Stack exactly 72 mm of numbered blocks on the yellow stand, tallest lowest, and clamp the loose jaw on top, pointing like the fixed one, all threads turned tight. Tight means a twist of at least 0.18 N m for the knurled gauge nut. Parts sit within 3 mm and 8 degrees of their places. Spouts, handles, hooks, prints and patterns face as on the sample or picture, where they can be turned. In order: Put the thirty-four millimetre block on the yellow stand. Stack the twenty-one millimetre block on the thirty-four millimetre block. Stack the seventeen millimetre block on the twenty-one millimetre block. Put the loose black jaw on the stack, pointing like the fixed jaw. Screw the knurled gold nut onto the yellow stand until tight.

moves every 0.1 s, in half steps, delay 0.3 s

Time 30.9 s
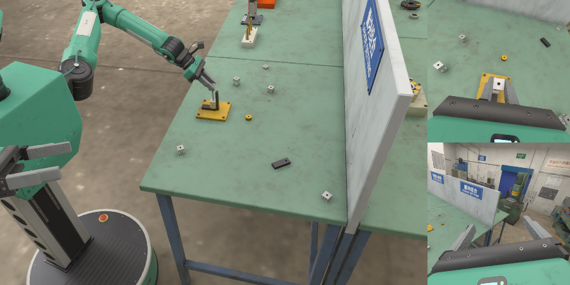C544 R427601352596506526526461412110e353673288 L487697537567572482474500403023e372630590

L498550499
L498540499
L498526499
hold
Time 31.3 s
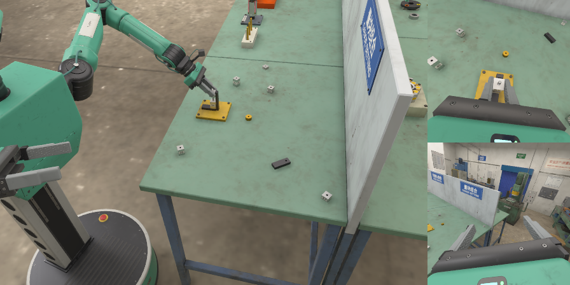C544 R427601352596506526526461412110e353673288 L487707537567572483474500403023e375633591

hold
hold
L497502501
L497504501
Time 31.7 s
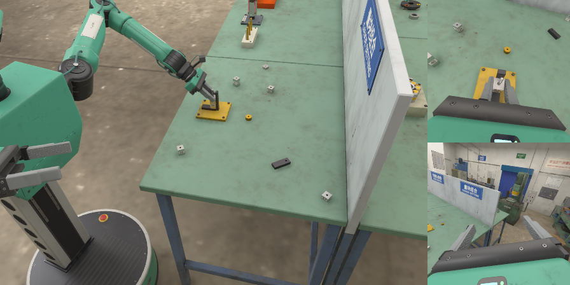C544 R427601352596506526526461412110e353673288 L487711537567572483474500403023e376634591

hold
hold
hold
L498506499500500500521
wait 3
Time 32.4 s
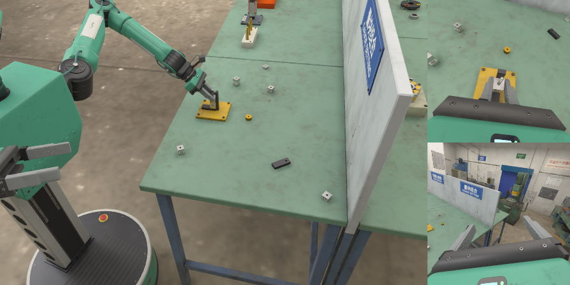C544 R427601352596506526526461412110e353673288 L487711537567572482474500403023e376635591

L498486499
L496468499
L500444494500502500500
L508422484500504500500
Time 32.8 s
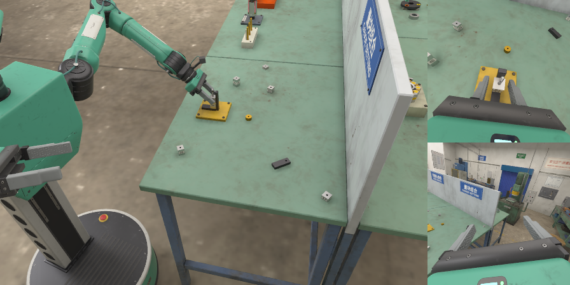C544 R427601352596506526526461412110e353673288 L487712537567572482474500403044e377635591

L524420464500506500500
L541436439501510498500
L557464419499512497500
L564492411499514497500
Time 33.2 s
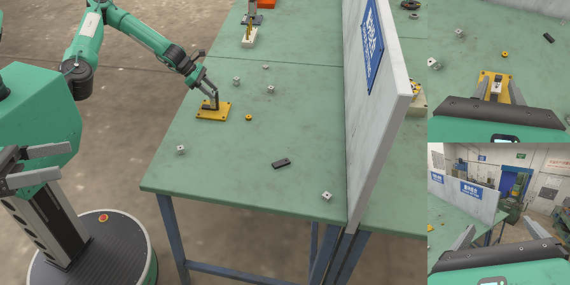C544 R427600352596506526526461412110e353673288 L488699535567572481473500404044e376631590

L566510407499514497500
L563516409499514497500
L563520409499512497500
L563520409499512497500
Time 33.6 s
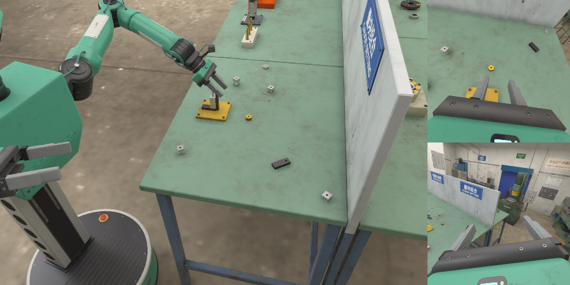C544 R427601352596506526526461412110e353673288 L501694518565571475464500407044e396639589

L562520410499512497500
L562518410499514497500
L563518409499514497500
L563520409499512497500
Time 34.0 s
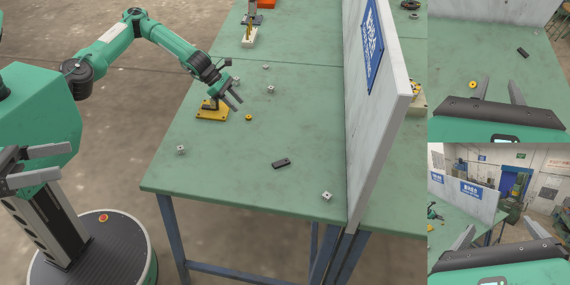C544 R427601352596506526526461412110e353673288 L514699499563571468456500410044e417649582

L563520409499512497500e586542432
L562518410499512497500
L563518409499512497500
L562520410498512499500
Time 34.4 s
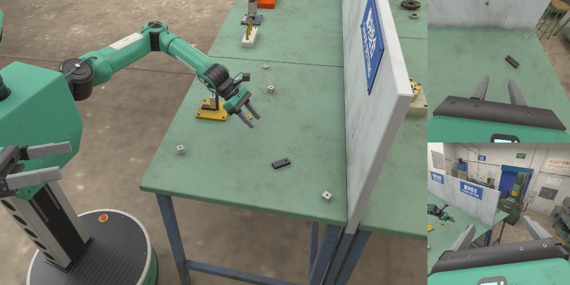C544 R427601352596506526526461412110e353673288 L528704480561570462447499415044e436660570

L563520409499514497500
L562518410499514497500
L562518410499512497500e560522405
L564518411499512497500
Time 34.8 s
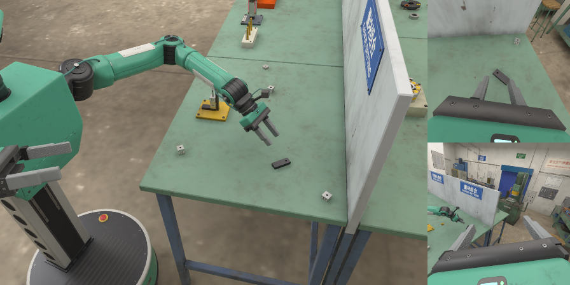C544 R427601352596506526526461412110e353673288 L542709461557569456440499420044e450667553

L565520409499512497500
L562520412499512497500
L556518421499512497500
L546514436499510497500
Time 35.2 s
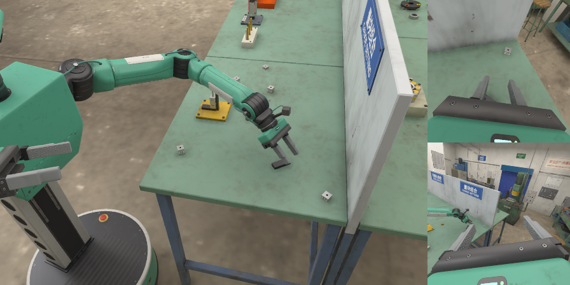C544 R427601352596506526526461412110e353673288 L555713442554568450432499426044e462672533

L536510452
L523504468501504498500
L514502482
L508500490498502499500
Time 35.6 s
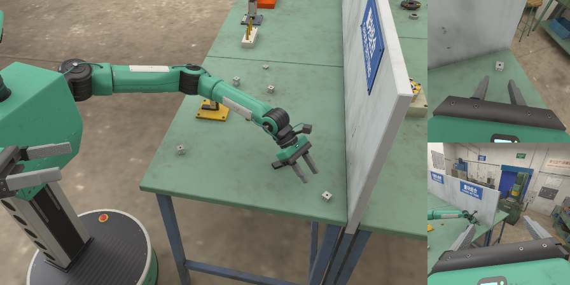C544 R427601351596506526526461412110e353673288 L567717426550567445426500432044e467675515

L504500495
hold
hold
L497496501
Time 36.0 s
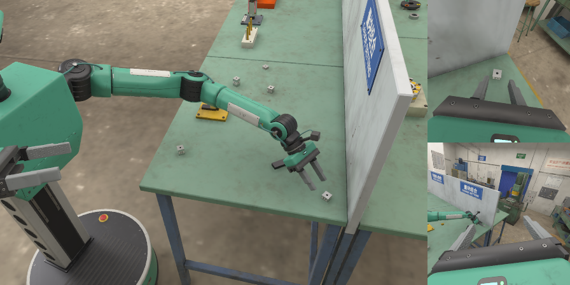C544 R427601352596506526526461412110e353673288 L570718422549567444425500434044e468675509

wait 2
L507506494
L517516485500498500500
L524526477
L526528476500498500500
